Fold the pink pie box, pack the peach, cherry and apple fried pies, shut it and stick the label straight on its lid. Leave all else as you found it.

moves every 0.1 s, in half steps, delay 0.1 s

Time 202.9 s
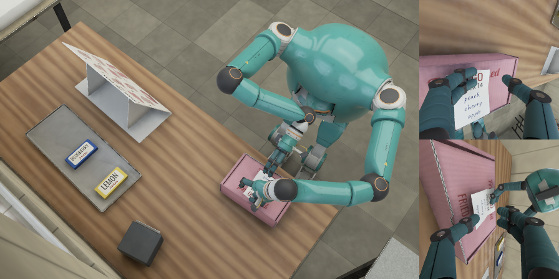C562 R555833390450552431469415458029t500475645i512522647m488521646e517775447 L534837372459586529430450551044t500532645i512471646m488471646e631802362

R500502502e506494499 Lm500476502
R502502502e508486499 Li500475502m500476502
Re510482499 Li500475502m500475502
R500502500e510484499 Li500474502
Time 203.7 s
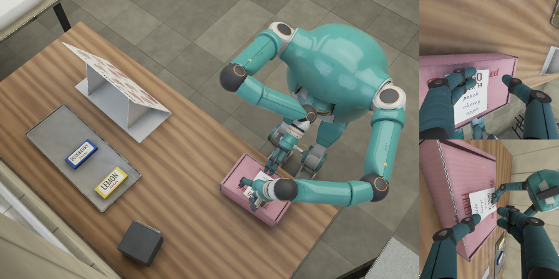C562 R556833391450552431469415458028t500477645i512522647m488521646e519771447 L534837372458586529431450551045t500532645i512470647m488470647e631802362

hold
Li500474501
Lm500475501
R497502496
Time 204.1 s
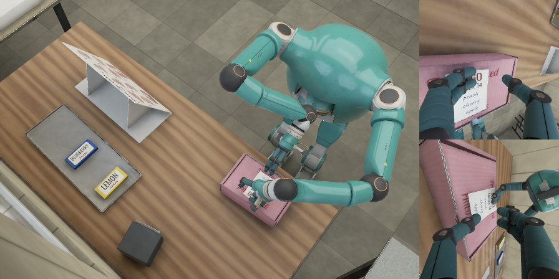C562 R556833391450552431469415458028t500477645i512522647m488521646e519771446 L534837372458586529431450551045t500532645i512469647m488469647e631802362

hold
hold
R499502496
hold
R498498498t500495500i500505500m500505500
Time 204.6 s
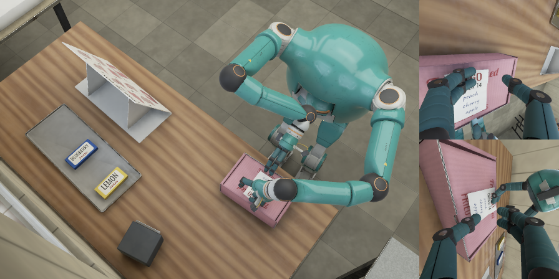C562 R556833391450552431469415458028t500477645i512522647m488521646e519771447 L534837372458586529431449551046t500532645i512469647m488469647e631802362

R492480513502500498500t500494500i500506500m500507500
R482458528504500499500 L505536495
R459452539509500495500 L505514495
R438454545513500490500 L508490499
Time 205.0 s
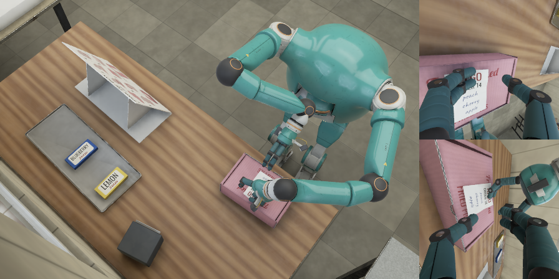C562 R554827395451554432468416456039t500471645i512527647m488527646e516768450 L534837372459586529431450551046t500532645i512468647m488468647e631802362

R426456545518500486500 L517478510m500479500
R420460542518500486500 L527480528i500486500m500488499
R417464536518502488500 L531492540i500496500m500507499
R411466533518502488500 L529512540i500517499m500519499
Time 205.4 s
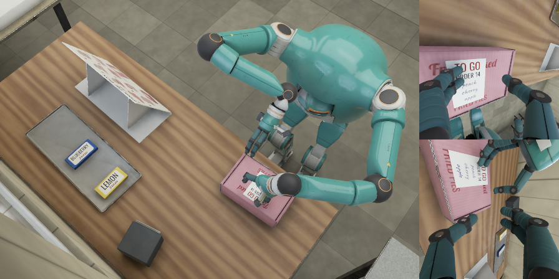C562 R537818405456566439461425446040t500471645i512528647m488528646e501762472 L538833376460587529430450551069t500532645i512445648m488447648e633800361

R410468529516500488500e464496612 L517534524i500522499m500520499
R414472528514500488500 L507544507i500520498m500514499
R447482518509500493500 L502532500i500510499
L500518500i500503500
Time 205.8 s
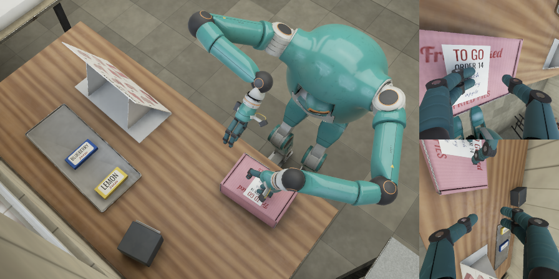C562 R519811411462576447455435439040t500471645i512528647m488528646e492761495 L542838380459587529430450551045t500532645i512470646m488469646e638803360

R496502498 L498490500
L500468504i500498502m500497502
L511462522i500498501
L527478540
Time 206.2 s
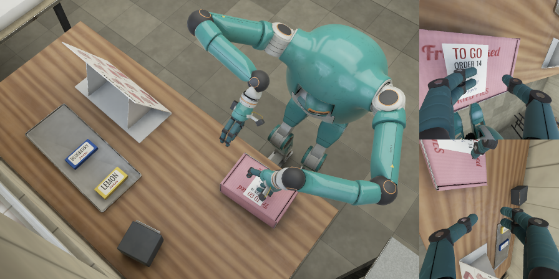C562 R518811411462577448455436438040t500471645i512528647m488528646e491762498 L542834381460587529430450551045t500532645i512470647m488469647e638801360

L533500542i500499500m500501500
L526520533
L514536518
R500502500 L505542507e508514499
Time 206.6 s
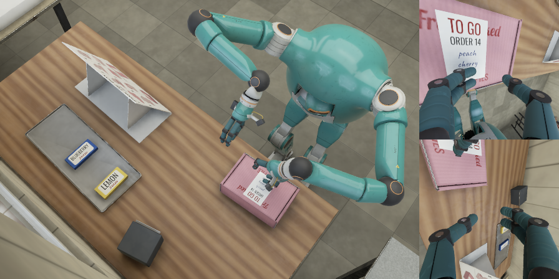C562 R518811411462576448455435438040t500471645i512528647m488528646e491761498 L548835389460587529430450551046t500532645i512469647m488469647e642801359

L500528502
L500514500
Li500496501m500497500
Li500495501m500496501
Lm500495501
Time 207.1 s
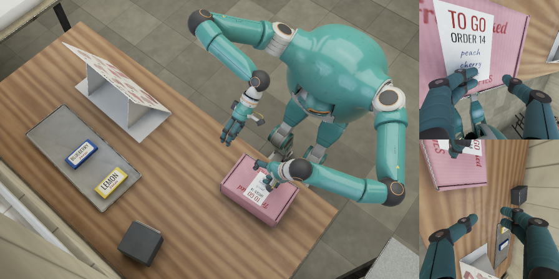C562 R519811411462576448455435438040t500471645i512528647m488528646e491761498 L548838389460587529430451551042t500532645i512473645m488472646e644802359

Li500494502m500494501
Li500493502
Li500492502m500493501
hold
R500500502 Li500491502m500493502
Lm500492502
Li500491503
Li500490503m500492502
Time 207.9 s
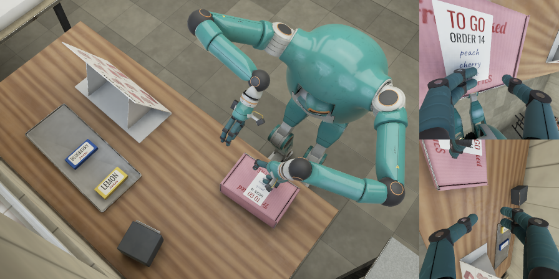C562 R519811412462576448455435438040t500471645i512528647m488528646e491761498 L548838390459587529430450551044t500532645i512471646m488471646e643802359

Lm500492502
R498502498 L500502498t500507500i500482501m500484501
L502478496i500480501m500482500
L514456488i500480500m500482500
L533444474i500491499m500495499
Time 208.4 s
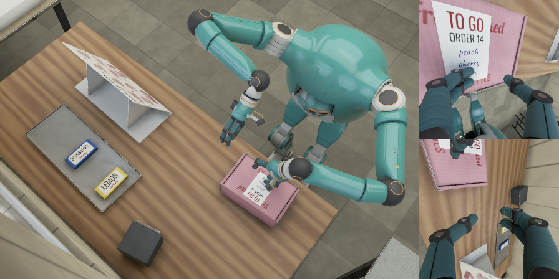C562 R518811411462576448455436438040t500471645i512528647m488528646e491762498 L548836389460587529430451551059t500536645i512461648m488460647e643801359

L551442460i500505499m500505499
L565442450i500510499m500508499
L573444447i500509500m500507500
L575444445
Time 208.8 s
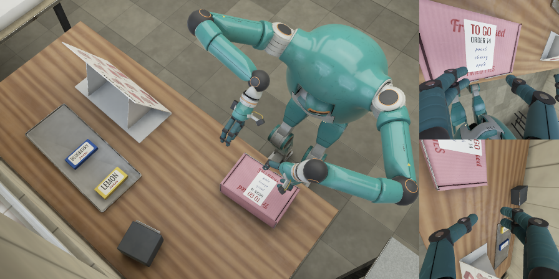C562 R518811411462576448455435438040t500471645i512528647m488528646e491762498 L558824382460587529430450551064t500539645i512457647m488458646e653796358

L573444445
L573444445
L556458457
L527480479
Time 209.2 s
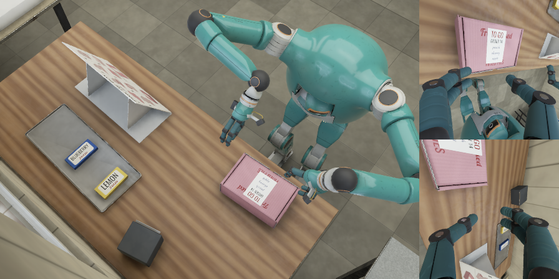C562 R518811411462576448455436438040t500471645i512528647m488528646e491762498 L575812370459587529430450551060t500539645i512462647m488462646e667790359

hold
hold
L500500500
hold
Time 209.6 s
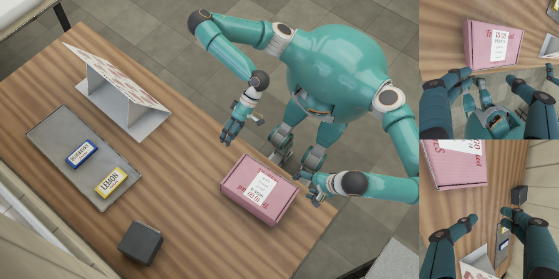C562 R518811411462576448455436438040t500471645i512528647m488528646e491762498 L578809368460587529430450551060t500539645i512462647m488462646e669789359

hold
hold
hold
hold
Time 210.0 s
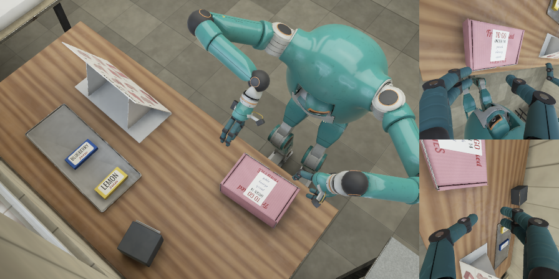C562 R518811411462576448455436438040t500471645i512528647m488528646e491762498 L578809368460587529430450551060t500539645i512462647m488462646e669789359

hold
hold
hold
hold
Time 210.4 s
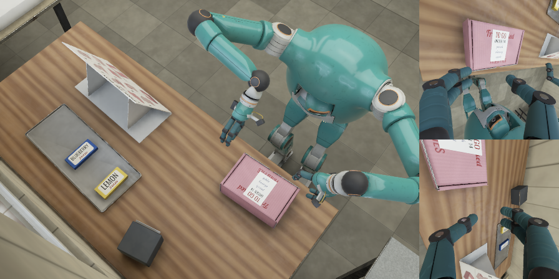C562 R518811411462576448455436438040t500471645i512528647m488528646e491762498 L578809368460587529430450551060t500539645i512462647m488462646e669789359

done
